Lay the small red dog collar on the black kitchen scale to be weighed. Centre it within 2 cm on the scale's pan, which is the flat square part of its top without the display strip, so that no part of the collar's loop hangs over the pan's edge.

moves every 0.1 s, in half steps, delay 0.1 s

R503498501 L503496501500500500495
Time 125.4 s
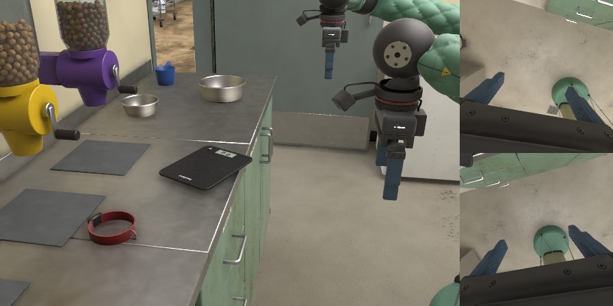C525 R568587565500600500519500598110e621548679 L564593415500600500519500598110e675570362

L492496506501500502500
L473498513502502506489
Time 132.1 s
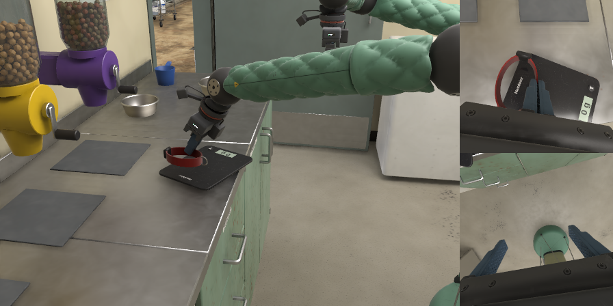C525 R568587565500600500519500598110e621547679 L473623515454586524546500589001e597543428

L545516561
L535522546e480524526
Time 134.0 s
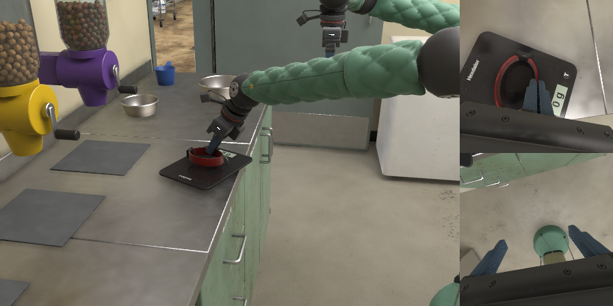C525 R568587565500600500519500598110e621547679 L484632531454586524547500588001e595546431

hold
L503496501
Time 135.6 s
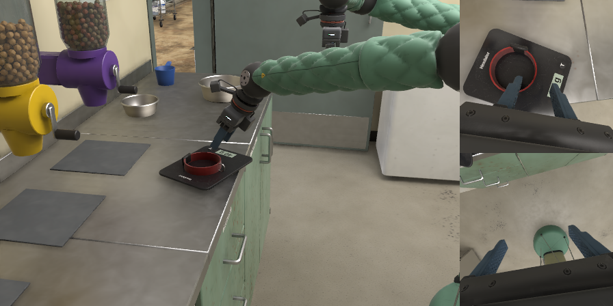C525 R568587565500600500519500598110e621547679 L492622527454586524547501588051e601540424

L544432497e514482488
L531448502e506488498
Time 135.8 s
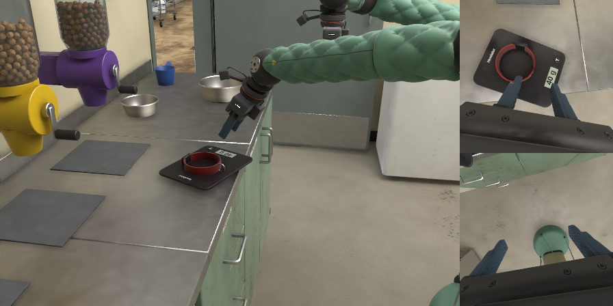C525 R569587565500600500519500598110e621547679 L497614526454585524547501588051e605537420

L521462504e500494504
L511480506
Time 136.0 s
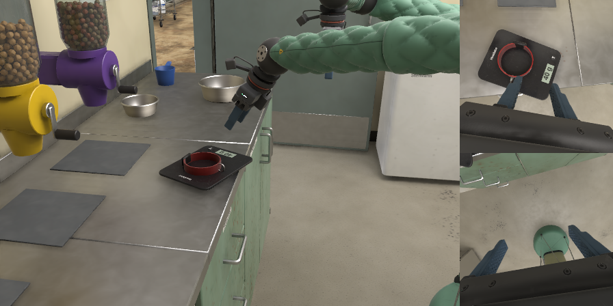C525 R569587565500600500519500598110e621548679 L501608526454585524547501588051e607535418

hold
L503496501
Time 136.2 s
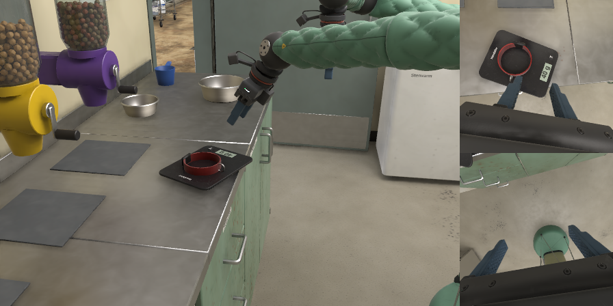C525 R568587565500600500519500598110e621548679 L502606526454586524547501588051e607534418

hold
hold
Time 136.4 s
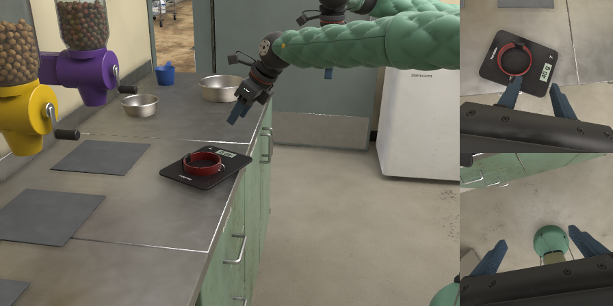C525 R568587565500600500519500598110e621548679 L502606526454586524547501588051e607534418

hold
hold
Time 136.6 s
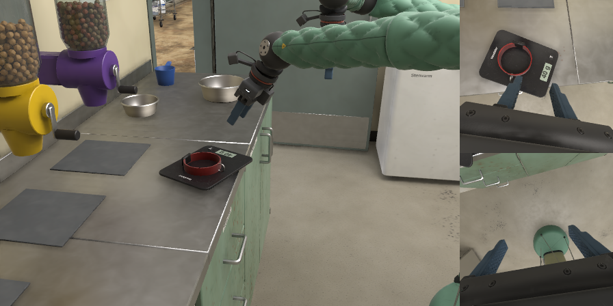C525 R568587565500600500519500598110e621548679 L502606526454586524547501588051e607534417

hold
hold
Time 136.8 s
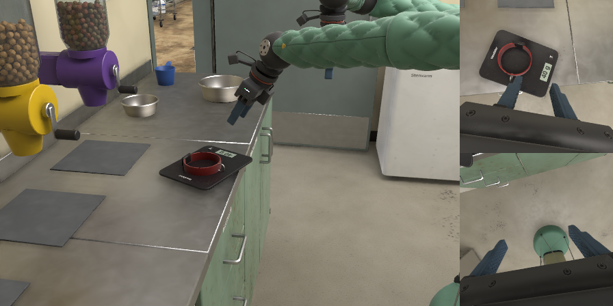C525 R568587565500600500519500598110e621548679 L502606526454586524547501588051e607534417

hold
hold
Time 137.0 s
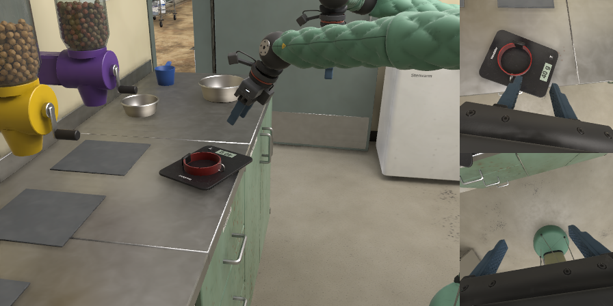C525 R568587565500600500519500598110e621548679 L502606526454586524547501588051e607534417

hold
hold
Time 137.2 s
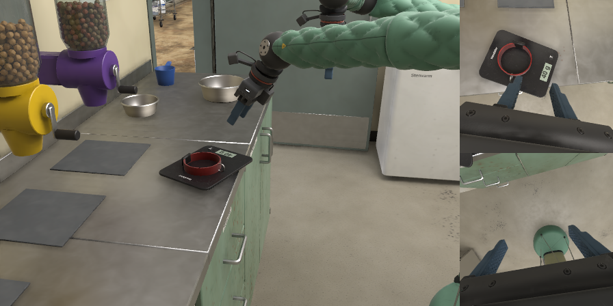C525 R568587565500600500519500598110e621548679 L502606526454586524547501588051e607534417

done
